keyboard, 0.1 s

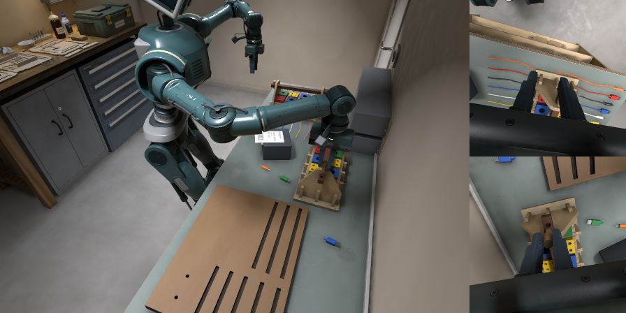R 249 568 629, 0 100 0, -92 0 39, 14. L 70 542 1263, 0 100 0, 35 0 94, 30. Base. Camera 1599, -2 65 76, 100 3 0

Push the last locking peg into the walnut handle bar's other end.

R> d1 f4 w1 x14
